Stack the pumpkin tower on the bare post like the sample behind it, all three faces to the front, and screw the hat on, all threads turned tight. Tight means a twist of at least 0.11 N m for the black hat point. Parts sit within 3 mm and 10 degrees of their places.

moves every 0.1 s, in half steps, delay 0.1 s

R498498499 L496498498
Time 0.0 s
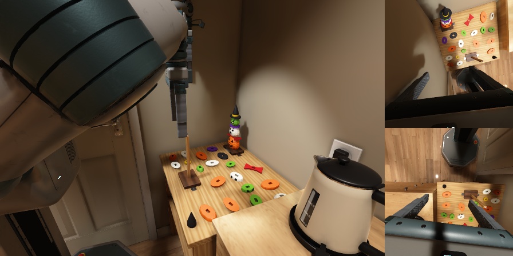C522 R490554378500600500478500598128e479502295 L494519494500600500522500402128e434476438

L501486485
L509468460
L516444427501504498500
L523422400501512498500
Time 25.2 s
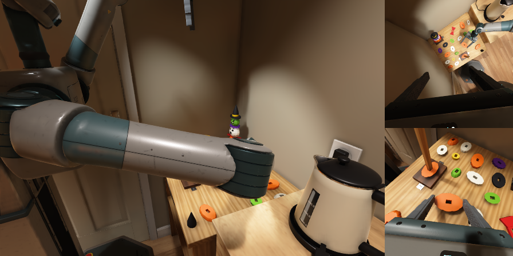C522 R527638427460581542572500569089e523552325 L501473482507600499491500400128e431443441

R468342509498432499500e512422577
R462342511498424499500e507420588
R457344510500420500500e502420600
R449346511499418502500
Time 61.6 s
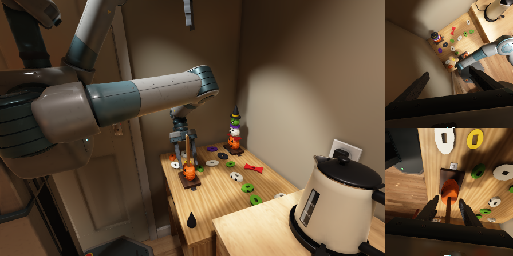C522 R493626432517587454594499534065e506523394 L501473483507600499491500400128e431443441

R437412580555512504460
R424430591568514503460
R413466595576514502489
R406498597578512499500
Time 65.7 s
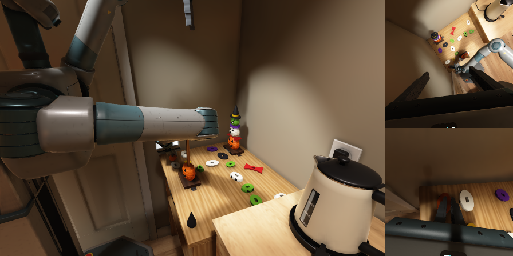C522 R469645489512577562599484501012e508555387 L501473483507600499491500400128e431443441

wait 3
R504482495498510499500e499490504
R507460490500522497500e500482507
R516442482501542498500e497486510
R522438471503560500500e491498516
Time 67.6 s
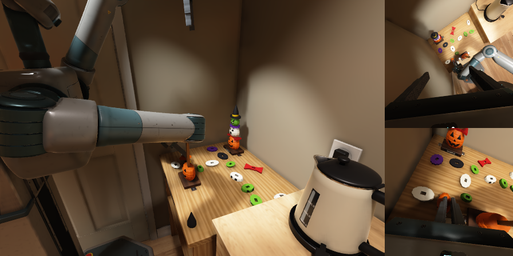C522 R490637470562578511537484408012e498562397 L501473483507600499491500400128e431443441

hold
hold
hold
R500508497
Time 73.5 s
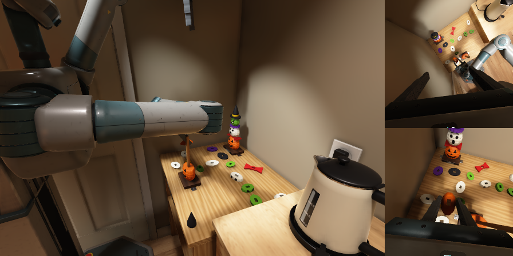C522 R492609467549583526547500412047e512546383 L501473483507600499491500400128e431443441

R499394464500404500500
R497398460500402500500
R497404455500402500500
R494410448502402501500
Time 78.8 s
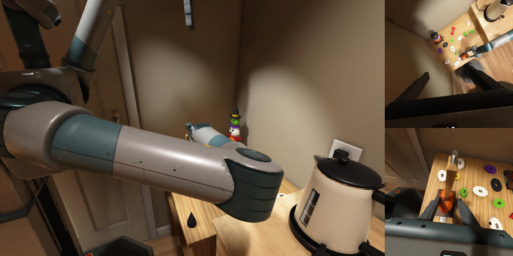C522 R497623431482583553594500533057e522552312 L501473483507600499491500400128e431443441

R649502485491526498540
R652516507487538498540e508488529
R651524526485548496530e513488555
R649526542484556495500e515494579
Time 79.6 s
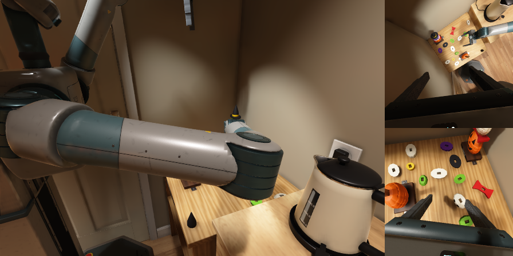C522 R542627434502589545600501493104e524548322 L501473482507600499491500400128e431443441

R633528583484560501500
R623530576487550500500
R614532568490540500500
R601536556493528500500
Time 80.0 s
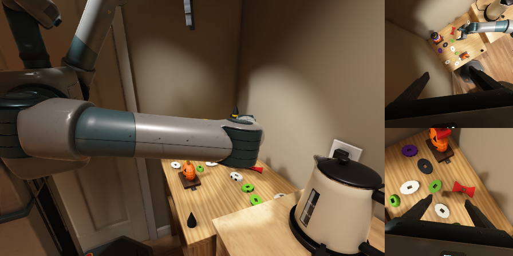C522 R564632446512593535593501463104e523549345 L501473482507600499491500400128e431443441

R589540542
R565536527498510499500
R538524513
hold
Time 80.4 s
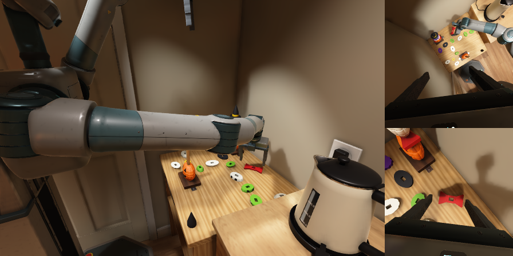C522 R579637453515594530588501453104e517554367 L501473483507600499491500400128e431443441

hold
hold
hold
hold
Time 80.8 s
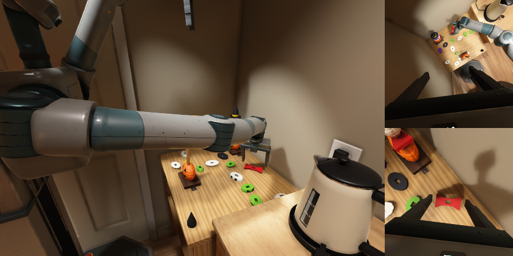C522 R581639454516594530588500452104e516555370 L501473482507600499491500400128e431443441

hold
hold
R494496498
hold
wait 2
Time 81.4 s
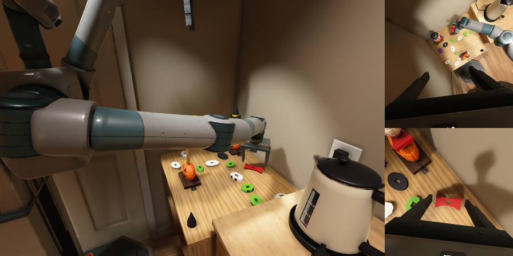C522 R581639454516594530588500452104e516555370 L501473483507600499491500400128e431443441

hold
R497512498
R495526496
R495536496
R497534498
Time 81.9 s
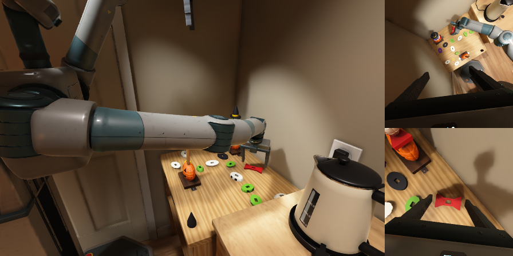C522 R581641454516594530588500452104e515556370 L501473483507600499491500400128e431443441

R497526498
R496518499
hold
R497502498
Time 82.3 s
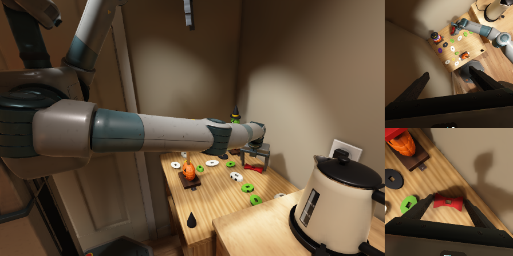C522 R581646454516594530588500452104e514559372 L501473483507600499491500400128e431443441

hold
hold
R497496498498500499480
hold
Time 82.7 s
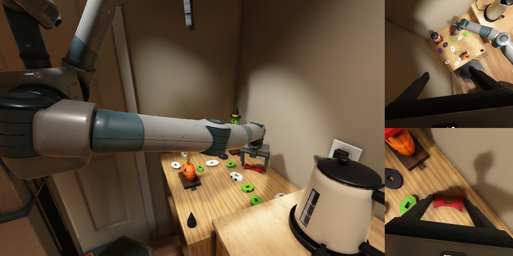C522 R581647454516594530588500452104e513560373 L501473483507600499491500400128e431443441

R496496499
hold
hold
R495496496500500500493
R495496496500500500504
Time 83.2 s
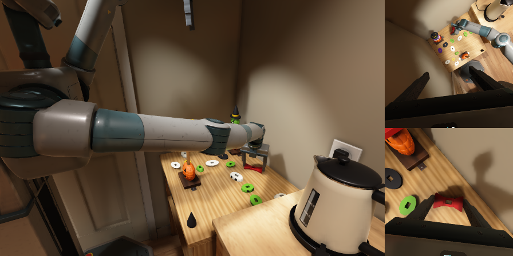C522 R581647454517594529588500452091e513560373 L501473483507600499491500400128e431443441

hold
hold
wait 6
R491466496
R482434494
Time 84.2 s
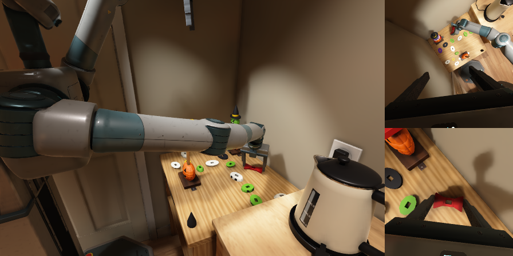C522 R581647453516594529588500452091e513560373 L501473483507600499491500400128e431443441

R466400489500504500500
R445386483500508500500
R422378477502518501500
R402376471500530503500
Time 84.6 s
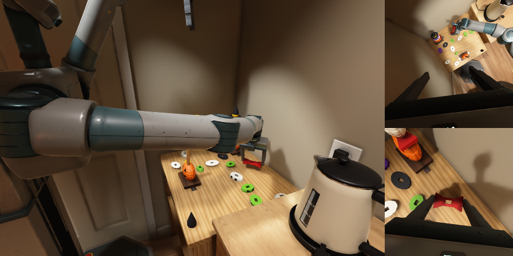C522 R577635453518594529587499450091e519552363 L501473483507600499491500400128e431443441

R384382468500540503500
R372388464498546503500
R366394462498550503500e511418458
R363398462498552503500e505420474
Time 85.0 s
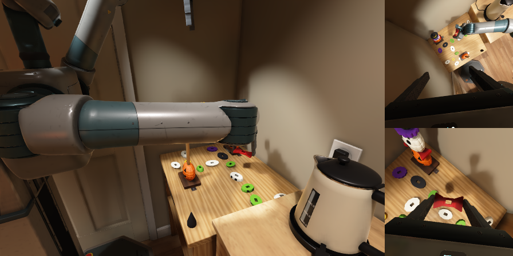C522 R562617448523594526576500435091e524538349 L501473482507600499491500400128e431443441

R362400464499554502500e501422486
R359404464499554502500e497430500
R358404466500550500500e493428512
R357404467499548502500
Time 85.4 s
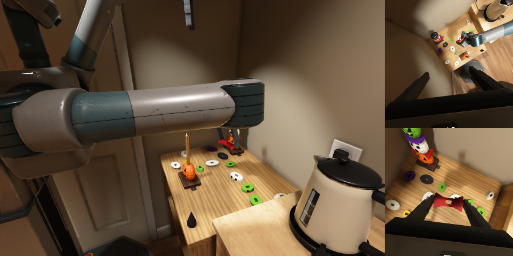C522 R541601442528594519555500417091e525526345 L501473482507600499491500400128e431443441

R356404469500538500500
R354408470497526500500
R353420472498514499500
R356436474
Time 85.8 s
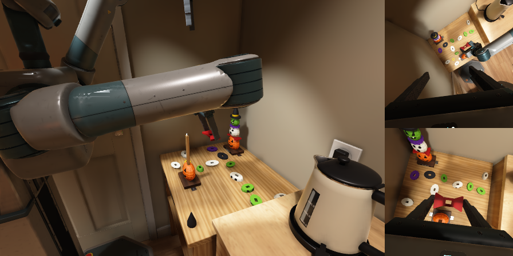C522 R519587437532594513536501407091e523515348 L501473483507600499491500400128e431443441

R372460476
R393482479e487476538
R425498486e491488528
hold
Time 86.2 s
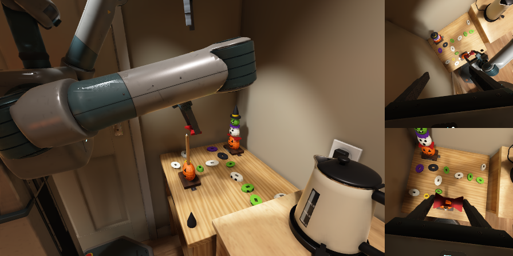C522 R499579434533594512533500406091e521508354 L501473483507600499491500400128e431443441

hold
hold
R496498499
hold
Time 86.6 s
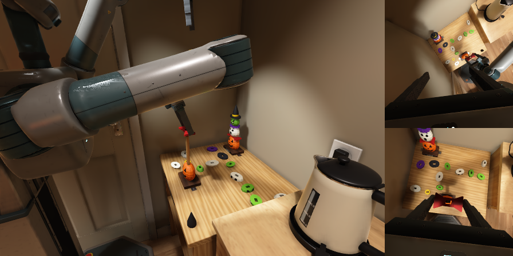C522 R494579433533594511533500406091e520507356 L501473483507600499491500400128e431443441

hold
hold
hold
R499500502
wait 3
R499508502
R499518502500502500500
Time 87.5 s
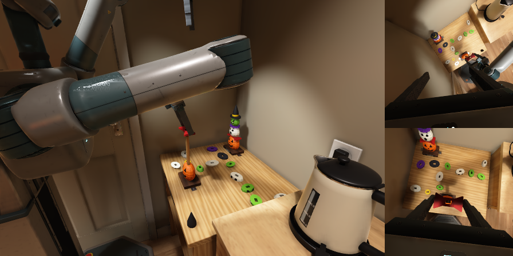C522 R494579433533594511533500406091e520507356 L501473483507600499491500400128e431443441

R499524502
R500526500
R498524499
R497524498
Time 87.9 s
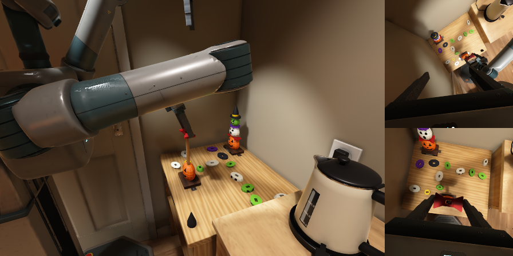C522 R494583433533594511533500405091e520509357 L501473483507600499491500400128e431443441

R498528499
R497536500
R497564500
R500578500
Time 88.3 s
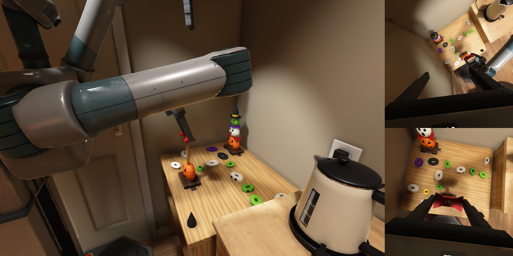C522 R494588433533594511533500405091e521512358 L501473482507600499491500400128e431443441

R498600499e507566508
R498614499
R497620500
R497614500
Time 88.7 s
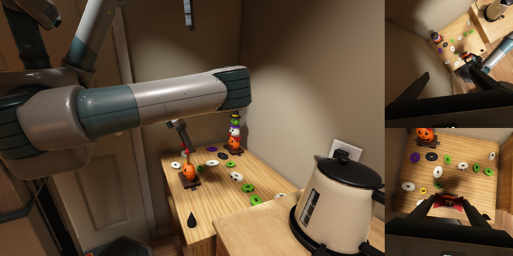C522 R494604433533594511532500405091e522522359 L501473483507600499491500400128e431443441

R497598500
R497580500
R497556500e499540502
R497536500e499524502
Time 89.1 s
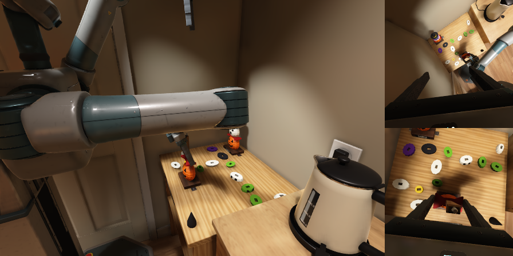C522 R494619433532594511532500405091e522534360 L501473482507600499491500400128e431444441

R498518499e499508502
R497510500500500500510e500506500
hold
R498500499
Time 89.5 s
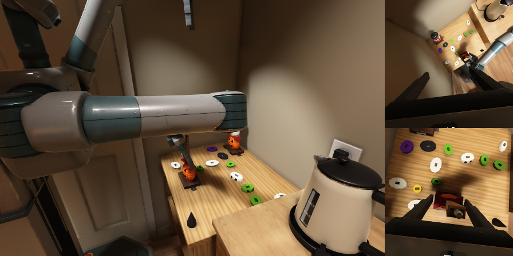C522 R494623433533594511533500405101e521537361 L501473483507600499491500400128e431443441

hold
hold
hold
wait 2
R478478493
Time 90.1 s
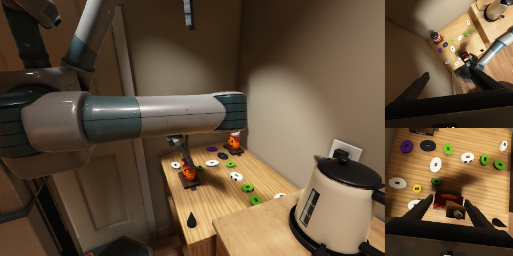C522 R494623433532594511533500405101e522537361 L501473483507600499491500400128e431443441

R454456488501500498500
R418436486501500496500
R391434485502498491482e479468572
R367452497503498490500e462482607
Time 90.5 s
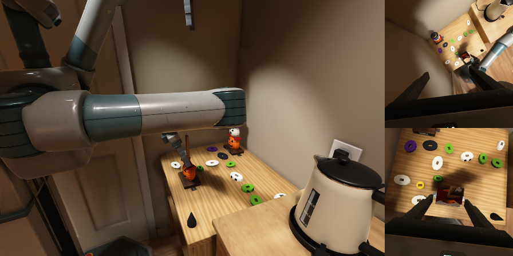C522 R487616432533594512532500405101e521535363 L501473482507600499491500400128e431443441

R359482511502494487500
R380522542506486482500
R417554573508478479500
R472574597510472477500e444546588
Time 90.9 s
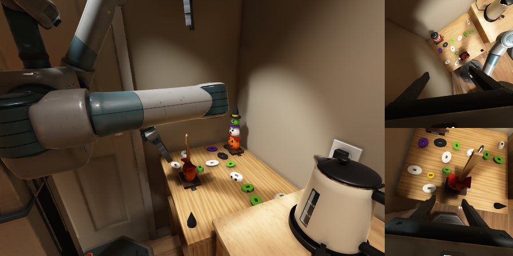C522 R467614435540590515537500407083e513534382 L501473483507600499491500400128e431443441

R518582609511470478500e464536551
R547586611510472483500e479534524
R556586608510476487500e489532512
R546580592
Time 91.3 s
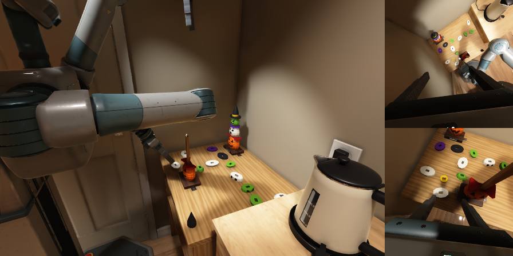C522 R469627451547585526550499413083e506540394 L501473483507600499491500400128e431443441

R533570573504490495500
R518548546
hold
hold
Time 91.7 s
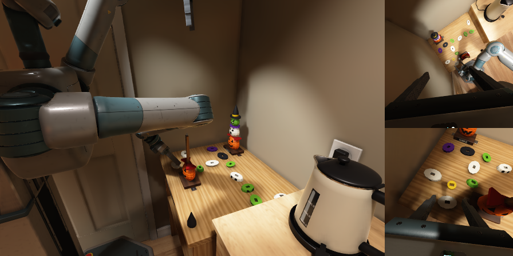C522 R473638462547583530554499416083e503546396 L501473483507600499491500400128e431443441

hold
hold
hold
hold
hold
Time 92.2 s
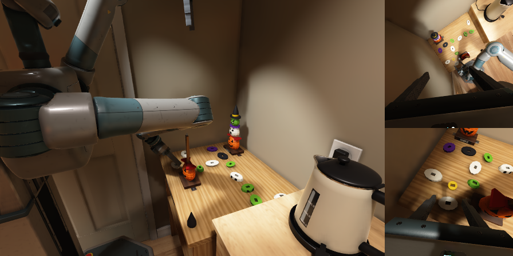C522 R474639463547583530555500416083e503547396 L501473483507600499491500400128e431443441

hold
R501498498
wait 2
R500512497
R500526497502500501500
R498536496
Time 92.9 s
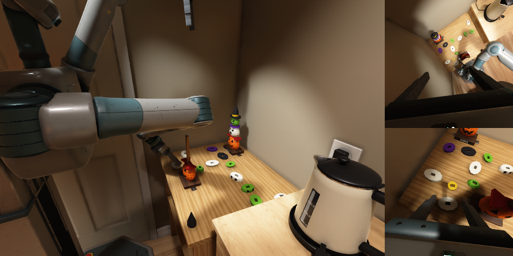C522 R474639463547583530555500416083e503547396 L501473483507600499491500400128e431443441

R498536496
R498528499500500500500
R498520499
hold
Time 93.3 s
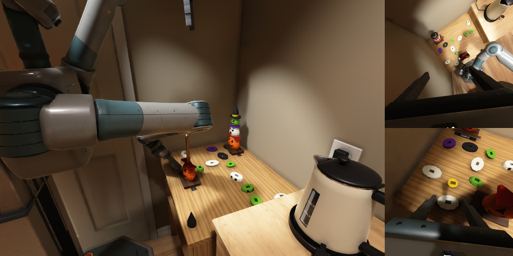C522 R474644463547583531555500416083e503552395 L501473483507600499491500400128e431443441

hold
R498500499
R498498499500500500480
hold
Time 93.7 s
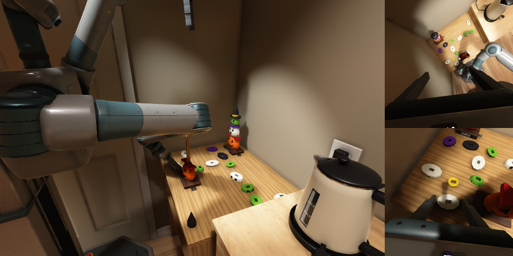C522 R474646463547583531555500416083e502553395 L501473483507600499491500400128e431443441

R498498499
hold
hold
R498498499500500500504
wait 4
R500470497e504476501
R501436496e512454497
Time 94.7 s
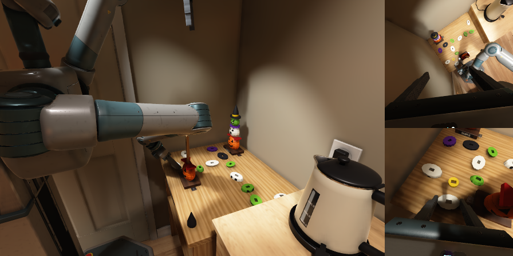C522 R474646463547583530555500416069e502553395 L501473483507600499491500400128e431443441

R503396492e522422491
R507368488499500502500e529402482
R512350481499502502500e528392476
R516342475499506502500e526388469
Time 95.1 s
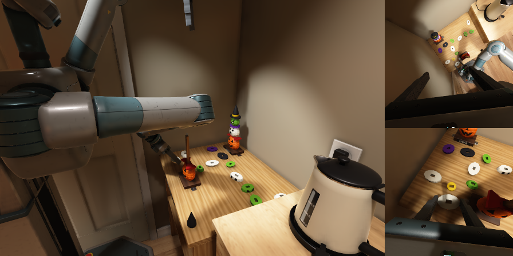C522 R475634462547583531555500416069e505543395 L501473483507600499491500400128e431443441

R521340468499514502500e524386465
R523340462500518500500
R527342458498524499500
R530346450500524497500
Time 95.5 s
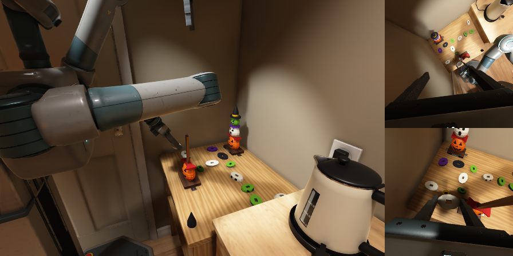C522 R478609458547584528550501413069e509526390 L501473483507600499491500400128e431443441

R539352439500526497500e516400442
R545366427500524497500e521406426
R553396413500520497500e529426409
R558430403e533450397
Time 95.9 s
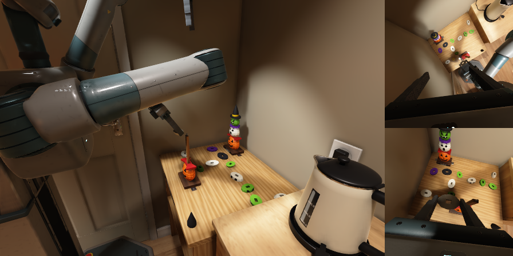C522 R483586450551583522539500408069e511510382 L501473483507600499491500400128e431443441

R553466410
R544492425500504500500
R529504452
hold
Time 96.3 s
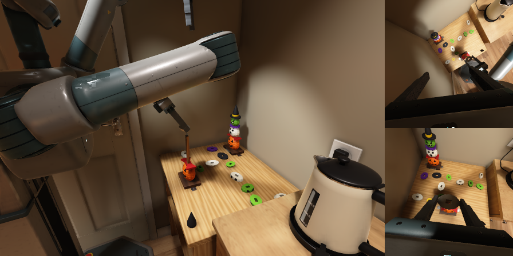C522 R492578436553583519534500406069e516504367 L501473482507600499491500400128e431443441

hold
hold
hold
hold
